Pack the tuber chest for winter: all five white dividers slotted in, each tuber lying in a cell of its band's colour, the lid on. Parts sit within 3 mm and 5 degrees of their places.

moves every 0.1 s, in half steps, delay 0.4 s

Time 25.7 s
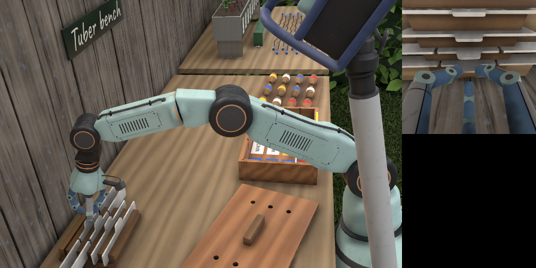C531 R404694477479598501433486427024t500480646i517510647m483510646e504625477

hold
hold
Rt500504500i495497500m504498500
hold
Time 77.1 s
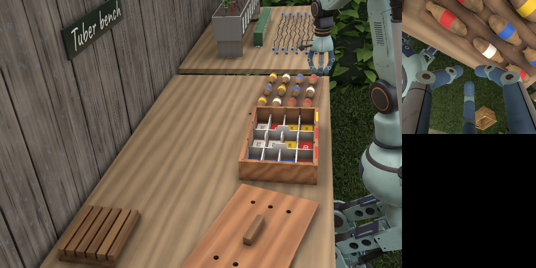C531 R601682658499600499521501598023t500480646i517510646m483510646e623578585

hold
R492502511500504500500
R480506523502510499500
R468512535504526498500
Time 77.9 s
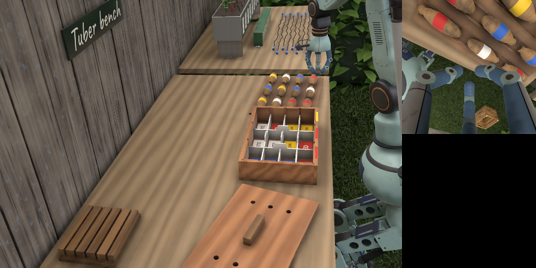C531 R598683662500600500527500596023t500480646i517510646m483510646e623579588

R459518544510558502500
R461518545511558504500
R462518542511556504500
R462518542511556504500
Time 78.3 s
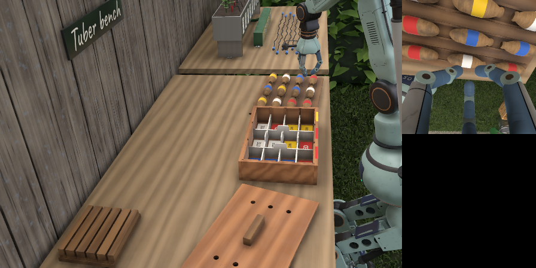C531 R589687672502600505562495578023t500480646i517510646m483510646e618582597

R461518543511556504500
R462518542511556504500
R461518543512556506500
R461518543512556507500
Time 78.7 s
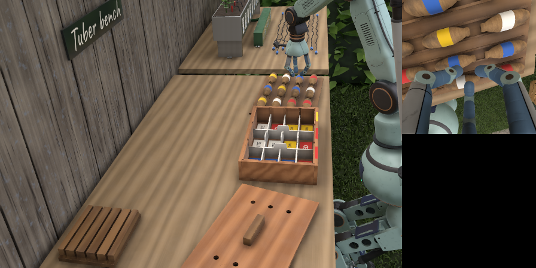C531 R580692683503599512592492539023t500480646i517510646m483510646e611587607

R461518543512556507500
R461520543512554507500
R461520545511550508500
R466518536507532506500
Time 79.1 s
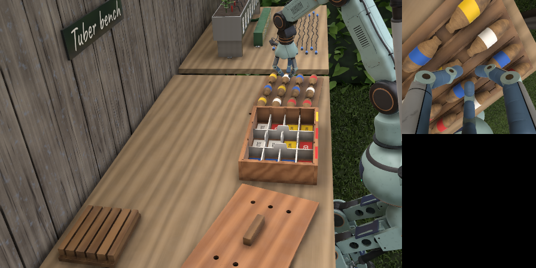C531 R572695691506598517600494501023t500480646i517510646m483510646e607591613

R476514525504514503500
R491508513
R498502505
R500500500
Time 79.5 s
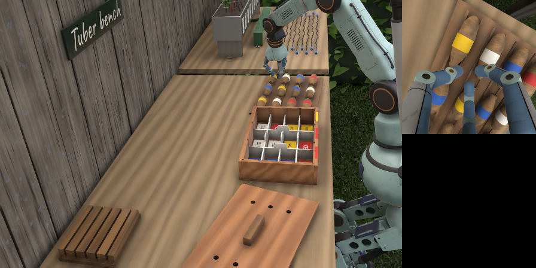C531 R563700701508597522593501463023t500480646i517510646m483510646e601598620

hold
Rt500491500i501501500m502498500
hold
Rt500491500
Rt500493500
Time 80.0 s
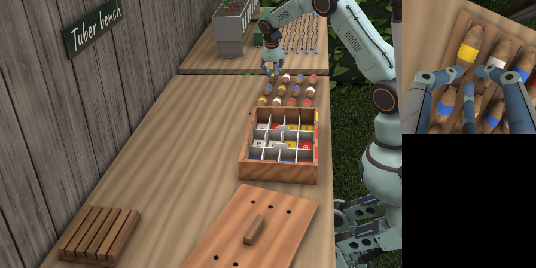C531 R561701703508597522592502460023t500480646i517510646m483510646e598602623

Rt500495500
hold
hold
hold
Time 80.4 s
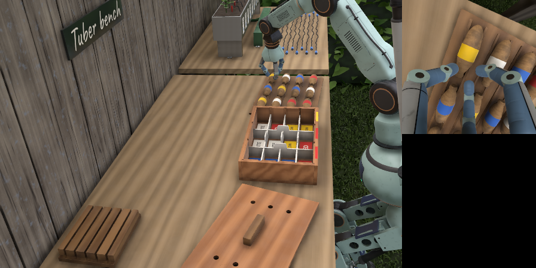C531 R561701703508597522592502461029t500470646i518511646m485509646e598602623

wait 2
R499516498503500501500
R499530498
R496532500
R495526503
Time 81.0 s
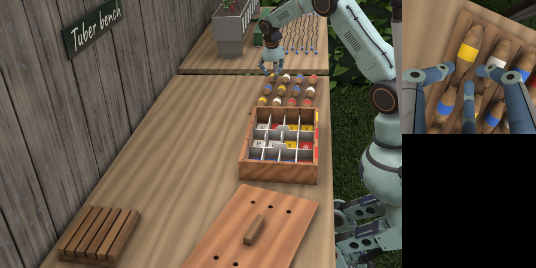C531 R561701703508597522592502461032t500466646i518511647m485508646e598602623

R496514502
R500504500
hold
hold
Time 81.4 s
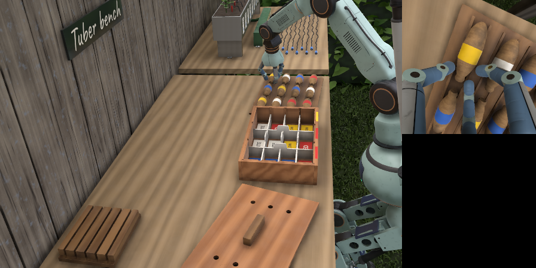C531 R561707703507597523592503461032t500466646i518511647m485508646e597603624

Rt500509500i497498500m505497500
Rt500507501
Rt500508501m504498500
Rt500507501i497497500m505497500
Rt500508500i496496499m506495498
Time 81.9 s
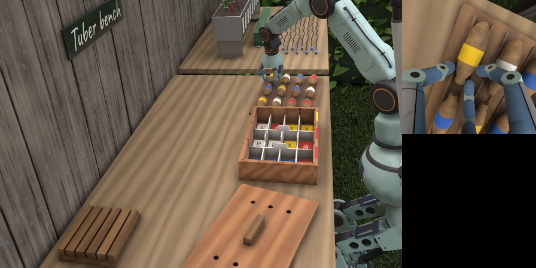C531 R560708703507597524592503461032t500466646i518511646m485508646e597604625

Rt500510499i495495499m506493498
Rt500514496i495494497m507491495
Rt500518493m505490495
Rt500519493i497494497m503489496
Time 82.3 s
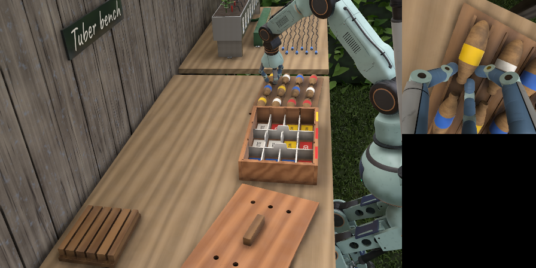C531 R560708703507597524592503461025t500472649i516510647m488508648e597604625

hold
hold
R501488497
R501472488
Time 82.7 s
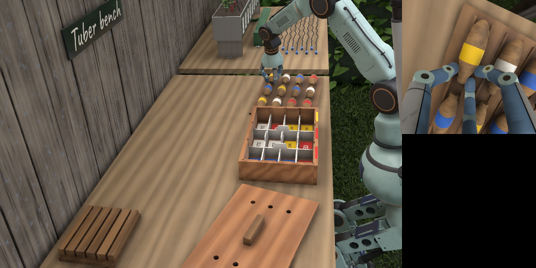C531 R560707703507597524592503461022t500474649i515510647m489508648e597604624

R505460458497500499500
R509454425491498495500
R512452404484494490500
R512452395479492488500
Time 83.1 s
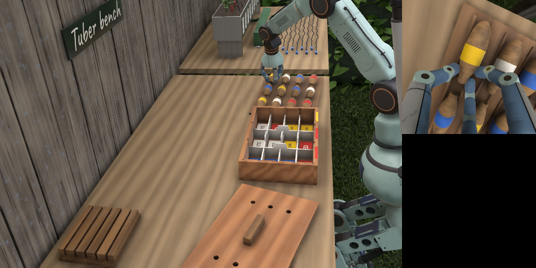C531 R560707703507597524592503461022t500475649i514511647m489508648e597603624

R512454390476492487500
R512454390473492486500
R514452389473492484500
R512452390473492484500
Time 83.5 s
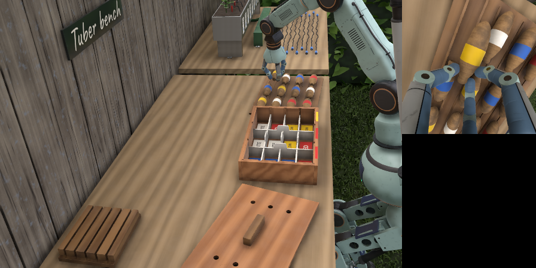C531 R562697689510598518593497463022t500475649i514511647m489508648e601595615

R513454392473492486500
R512454390472492487500
R513452388472492487500
R512452390472492487500
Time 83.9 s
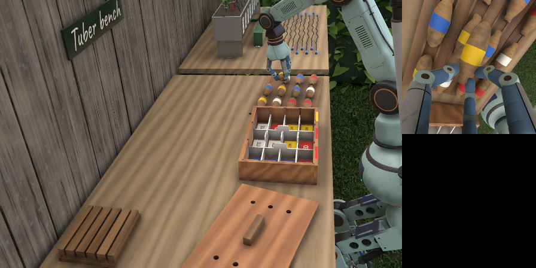C531 R566687664520598501594481471022t500475649i514511647m489508648e605588604

R512454390472494487500
R512454390470494488500
R512454390471494489500
R512458390473494489500
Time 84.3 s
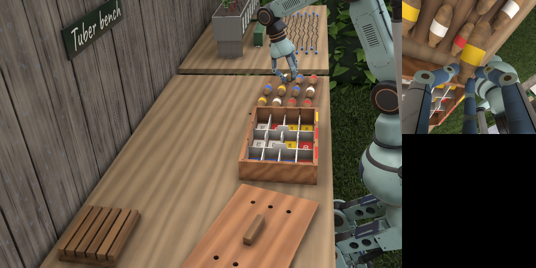C531 R569677639530594484593468481022t500475649i514511647m489508648e610584595

R512478390475494490500
R511506397481496492500
R508554432488498494500
R504596467495500498500
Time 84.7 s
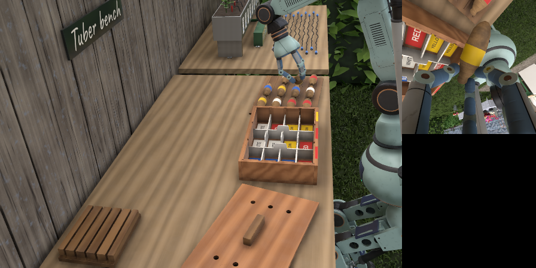C531 R572667615539586468590457494022t500475649i514511647m489508648e615581589

R499610489
R499600498
R500572500
R500544500
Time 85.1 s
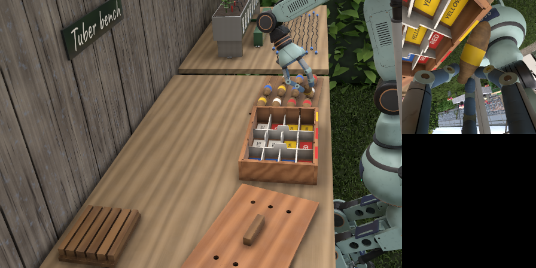C531 R575669594545579459587451503022t500475649i514511647m489508648e617580586

R500520500
R500506500
hold
hold
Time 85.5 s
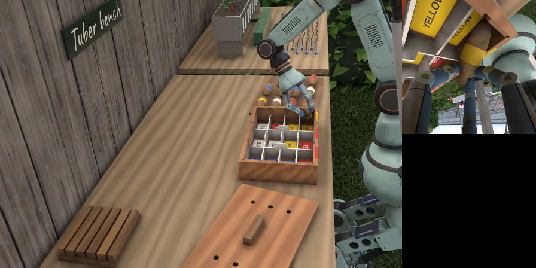C531 R575690592546578457587451504022t500475649i514511647m489508648e607584591

R497508504500502500500
R496518506
R496520506501502497500
R499516503
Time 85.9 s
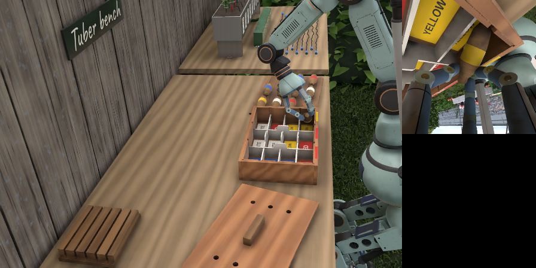C531 R575692592545579458587452503022t500475649i514511647m489508648e605585591

R500508500
hold
hold
Rt500493499i503502500m494500500
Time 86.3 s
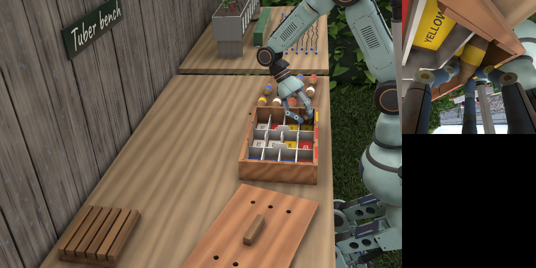C531 R574696593546578457587450502022t500475649i514511647m489508648e603586593

Rt500495498i504502500m493498500
Rt500495497i505503500m492497499
Rt500493498i502501500m494501499
Rt500493500i500499500m501502499
Rt500497501
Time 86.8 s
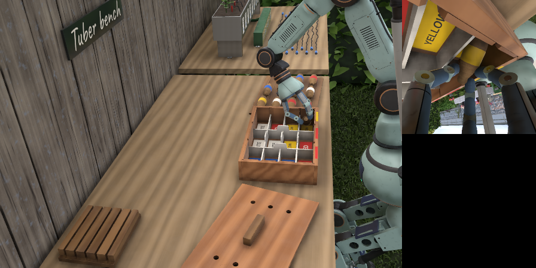C531 R574697593545578457587451502023t500473649i515511647m488508648e602587593

Ri500498500m504501500
Rt500502500
Rt500503500i500499500
Rt500501500
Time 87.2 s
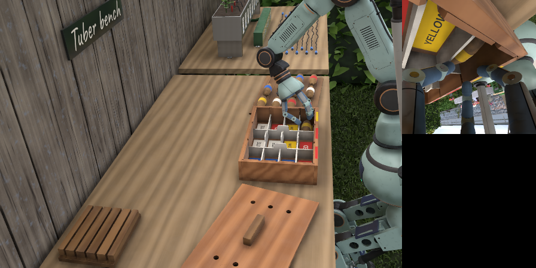C531 R574697593545578457587451502036t500465646i518513647m481507647e602587593

hold
hold
hold
R500486500
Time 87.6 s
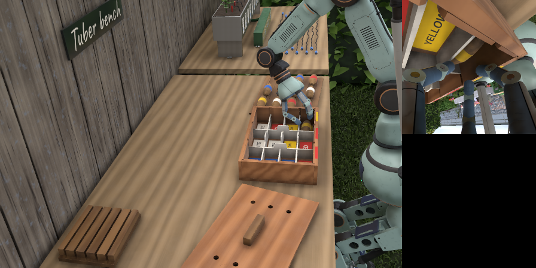C531 R574697593545578457587451502032t500466647i518511647m485509647e602587593

R502470504
R507452525504500503500
R515444550508502503500
R527466580516506506500
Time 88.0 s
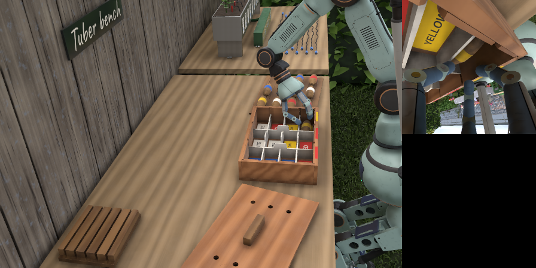C531 R574696593546578457587450502032t500466647i518511647m485508647e603586592

R534496601525508510500
R536514609530508512500
R535520612532508511500
R535522612532508511500
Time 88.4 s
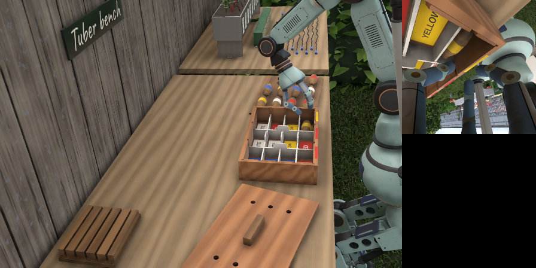C531 R576687599544580459588452500032t500466647i518511647m485508647e609583591

R535522612533508513500
R537522611533508513500
R537522611531508514500
R535522612531508514500
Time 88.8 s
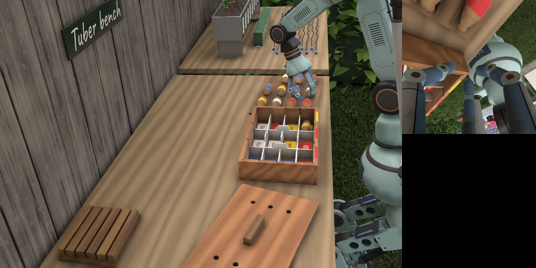C531 R583688623534590474591461485032t500466647i518511647m485508647e614581591

R535522612531508514500
R536524614532506516500
R537524611532506516500
R533522604528506513500
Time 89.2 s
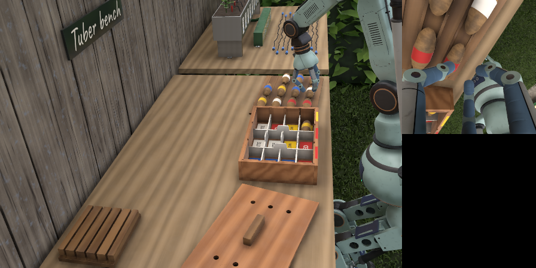C531 R591693648523597493593476471032t500466647i518511647m485508647e616581594

R529520595522504509500
R519516568513502505500
R512512541
R505506520503500501500
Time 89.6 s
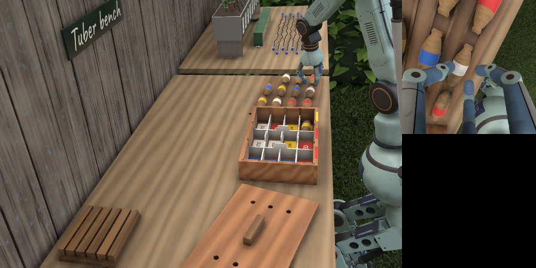C531 R598698673511598513593494463032t500466647i518511647m485508647e616583600

hold
R500502500
hold
hold
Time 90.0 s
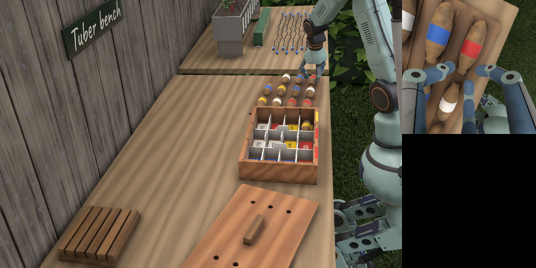C531 R603701689507597523592502460032t500466647i518511647m485508647e616586608

hold
R502514499
R504528500501500502500
R503530501
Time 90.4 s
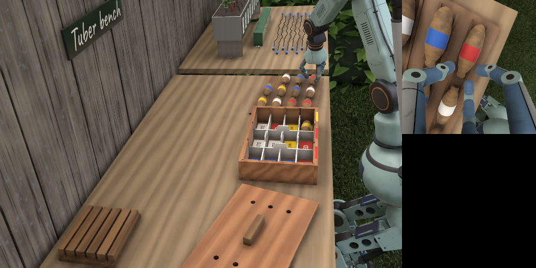C531 R603701689507597523592503460032t500466647i518511647m485508647e616586609

R498524501
R496514502
R498504501
hold
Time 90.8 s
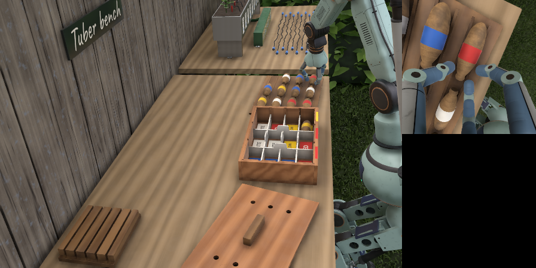C531 R604705689507597523592503460032t500466647i518511647m485508647e615587610

hold
Rt500509501i497498500m505497500
hold
Rt500510500
Rt500512498i496497499m504497499
